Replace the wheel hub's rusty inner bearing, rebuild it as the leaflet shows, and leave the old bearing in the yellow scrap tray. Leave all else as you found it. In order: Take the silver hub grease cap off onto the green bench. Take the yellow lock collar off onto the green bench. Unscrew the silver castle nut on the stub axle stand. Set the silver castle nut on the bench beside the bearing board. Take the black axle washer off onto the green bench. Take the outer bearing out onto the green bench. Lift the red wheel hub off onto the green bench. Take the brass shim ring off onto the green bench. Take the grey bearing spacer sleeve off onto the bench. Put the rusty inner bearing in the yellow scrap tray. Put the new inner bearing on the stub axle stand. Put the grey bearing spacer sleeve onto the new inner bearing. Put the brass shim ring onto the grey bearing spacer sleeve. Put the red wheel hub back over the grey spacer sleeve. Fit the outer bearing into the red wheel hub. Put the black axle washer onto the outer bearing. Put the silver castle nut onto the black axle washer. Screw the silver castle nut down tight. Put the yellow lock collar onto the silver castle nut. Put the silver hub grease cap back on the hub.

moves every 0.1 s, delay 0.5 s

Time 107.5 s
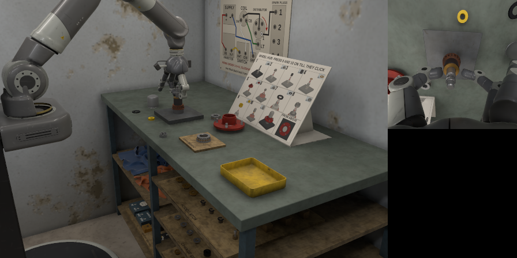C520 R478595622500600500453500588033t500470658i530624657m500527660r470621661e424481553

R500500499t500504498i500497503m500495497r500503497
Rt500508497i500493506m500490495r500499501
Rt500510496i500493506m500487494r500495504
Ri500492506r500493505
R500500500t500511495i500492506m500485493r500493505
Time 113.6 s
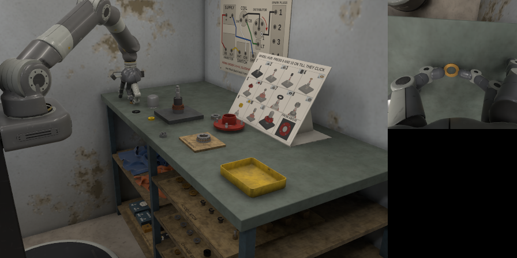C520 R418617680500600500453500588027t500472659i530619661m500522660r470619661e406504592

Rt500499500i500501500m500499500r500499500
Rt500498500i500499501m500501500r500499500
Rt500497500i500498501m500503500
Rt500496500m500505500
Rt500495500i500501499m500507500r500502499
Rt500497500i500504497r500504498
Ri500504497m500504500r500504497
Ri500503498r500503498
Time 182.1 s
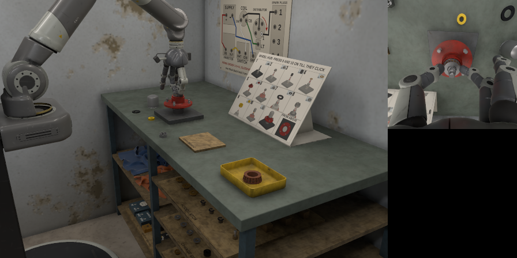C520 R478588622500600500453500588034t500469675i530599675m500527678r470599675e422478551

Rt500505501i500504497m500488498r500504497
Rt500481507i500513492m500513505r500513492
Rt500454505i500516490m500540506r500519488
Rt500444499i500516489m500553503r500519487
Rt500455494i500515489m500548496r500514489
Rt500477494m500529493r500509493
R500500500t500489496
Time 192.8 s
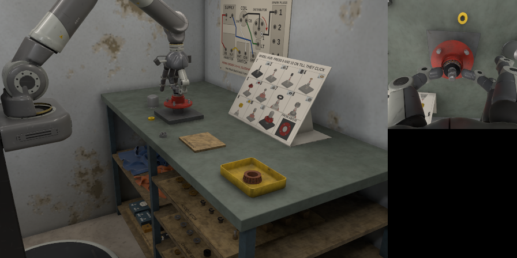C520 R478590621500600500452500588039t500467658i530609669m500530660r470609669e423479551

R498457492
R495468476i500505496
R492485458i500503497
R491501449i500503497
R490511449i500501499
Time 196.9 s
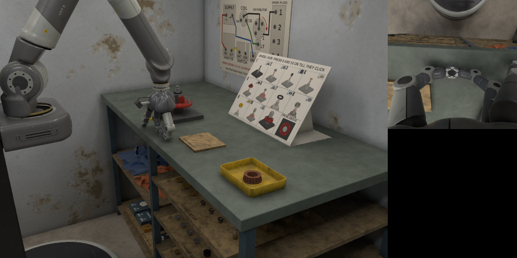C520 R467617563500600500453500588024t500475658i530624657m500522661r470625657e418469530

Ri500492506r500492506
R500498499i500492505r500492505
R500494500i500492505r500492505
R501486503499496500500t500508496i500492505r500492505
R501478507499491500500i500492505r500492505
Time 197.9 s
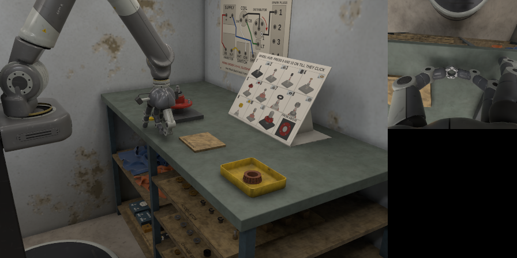C520 R467611564500600500447499585021t500475657i530606671m500520660r470606671e415467528

R506473529500482500500
R505474531500483500500
R506476531500483500500
R506477531500483500500
R506478532500483500500
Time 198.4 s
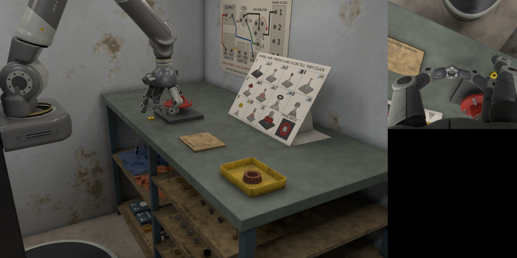C520 R470594577500600500422500563021t500475657i530596676m500520660r470596676e410464528

R506479534500482500500
R507481535500482500500
R507484536500483500500
R507488537500483500500
R507497537501483500500
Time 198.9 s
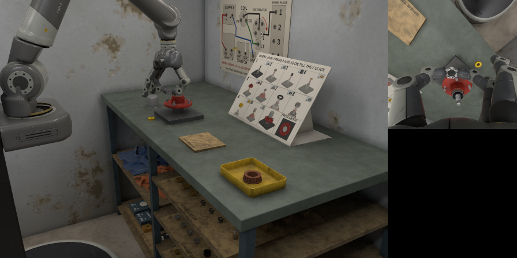C520 R473581595500600500406500533021t500475657i530595676m500520660r470595677e412466532

R507507534501483500500
R505516523500485500500
R501520512500489500500
R500514503501494499500
hold
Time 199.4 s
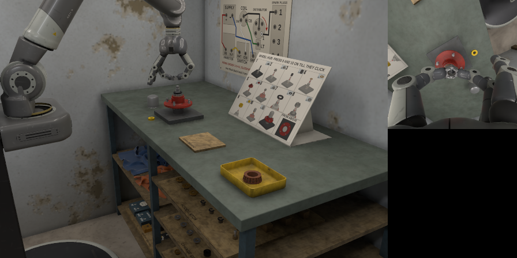C520 R477574615500600500400500500021t500475657i530595676m500520660r470595677e420473540

hold
hold
R501506500
R501511500
R501513500
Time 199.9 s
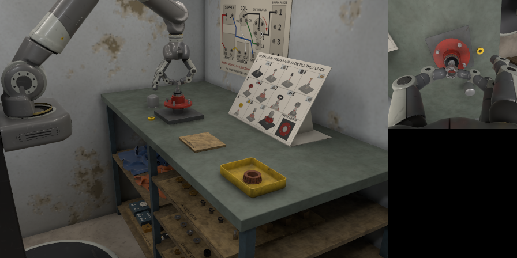C520 R478581621500600500402500482021t500475657i530595676m500520660r470595677e426478545

R500510500
R500508500
R500508500
hold
hold
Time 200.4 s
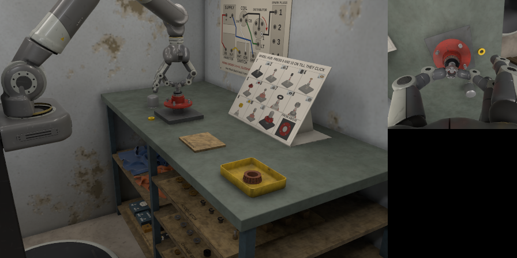C520 R478584621500600500402500483021t500475657i530595676m500520660r470595677e427479545

hold
R500501500500506500500
R500501500500514500500
R500501500500529500500
R500501500500544500500
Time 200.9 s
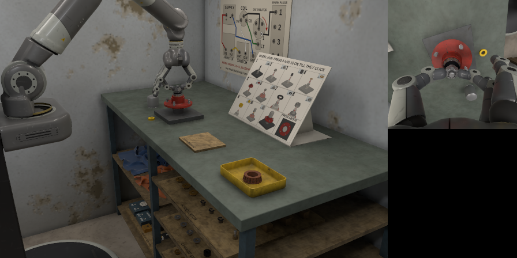C520 R478587621500600500402500483021t500476657i530595676m500520660r470595677e427480546

R500501501500551500500
R500501501500552501500
R500501501500552501500
R500501501500552500500
R500501501500552500500
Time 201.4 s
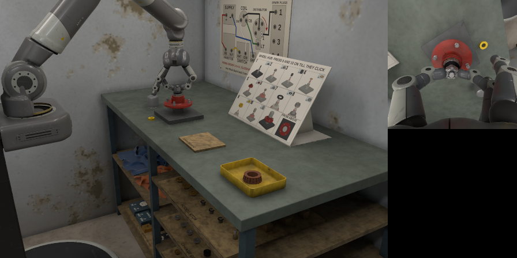C520 R478587622500600500401500515021t500476657i530595676m500520660r470595677e426479547

R500501500500551500500
R500501500500551500500
R500501500500552500500
R500501500500552500500
R500501500500551500500
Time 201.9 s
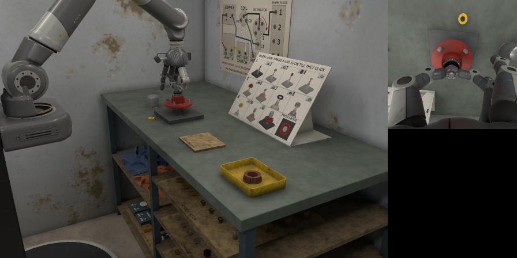C520 R478587622500600500458500591021t500476657i530595676m500520660r470595677e421478551

R500501500500551500500
R500501500500552500500
R500501500500551500500
R500501500500551500500
R500501500500552500500
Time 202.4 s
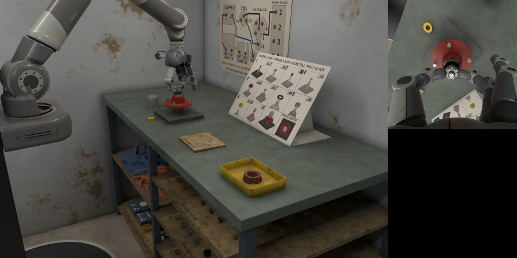C520 R479587622500600500553500585021t500476657i530595676m500520660r470595677e417477556

R500501500500552500500
R500501500500551500500
R500501500500551500500
R500501500500552500500t500507498m500487493
R499501500500552500500
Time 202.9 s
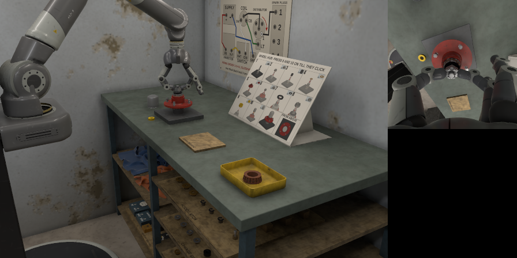C520 R479587621500600500600500493021t500476657i530595676m500520660r470595677e411477562

R499501500500552500500
R499501500500552500500
R499501500499551500500
R499501500499547500500
R500501500500529500500
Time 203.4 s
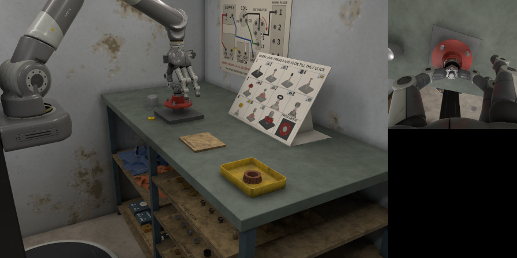C520 R479587621500600500557500418021t500475657i530595676m500520660r470595677e407478567

R500500500500510500500
hold
hold
R500501500500499500500t500505498m500490495
R500501500500497500500t500502499m500496498
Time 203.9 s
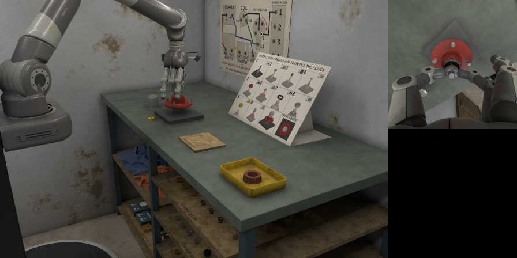C520 R478587621500600501467501405021t500475657i530595676m500520660r470595677e401480573

R500501500499495500500t500499500m500501500
R500501500499490500500t500498500m500502500
R500501500500473500500t500497500m500503500
R501500500500457500500t500496500m500503500
R502499499500450500500t500493501i500515492m500507500r500515492
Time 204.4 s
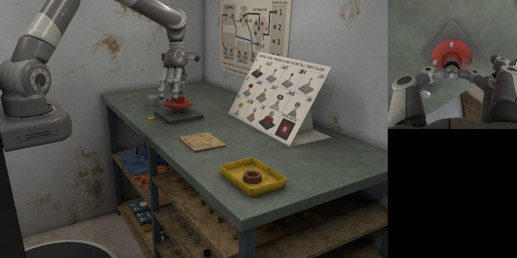C520 R478587621500600501468501405022t500475657i530595676m500520660r470595677e400480573

R501499500500448501500t500493501i500520489m500507500r500519489
R500499500500449501500t500496501i500520488m500505500r500519489
R500499500501449500500t500501500i500515489m500501500r500516489
R500500501501449500500i500511491r500511491
R501500501500449500500
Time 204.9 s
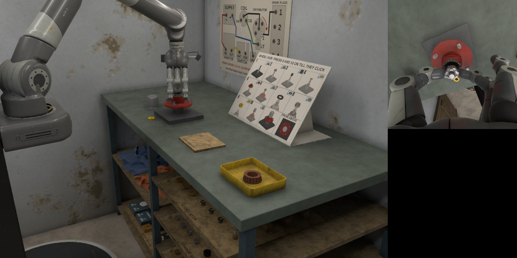C520 R479588621500600500526500404032t500470657i530598675m500525660r470598675e404479570

R501500501500449501500r500505496
R500499500500449501500i500502498
R500499500500449500500
R500499501500448500500
R500500500500449500500
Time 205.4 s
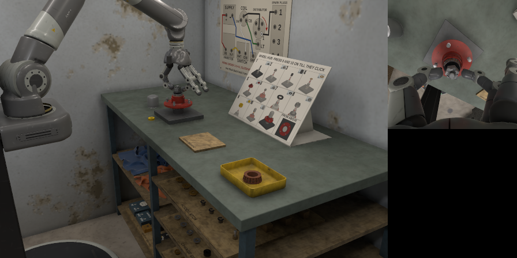C520 R479588621500600500595500469038t500468658i530623659m500529660r470620661e409478564

R500500500500449500500
R499500500500449500500
R499500500500449501500
R499500500500449501500
R499499500500449500500
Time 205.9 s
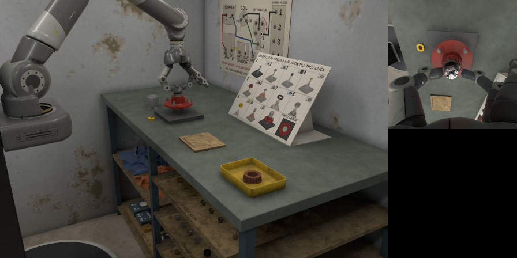C520 R479587622500600500578500563037t500469658i530624657m500529660r470625657e415477559

R499499500500449500500
R500500500500449500500
R500500499500449500500
R499500499500449500500
R499500499500449500500
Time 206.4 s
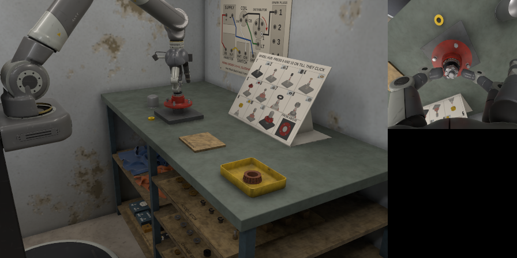C520 R478587622500600500490500599037t500469658i530624657m500529660r470625657e419478554

R500500499500449501500
R500500500500449501500
R500500500500452500500
R500500500500471500500
R500500499500491500500
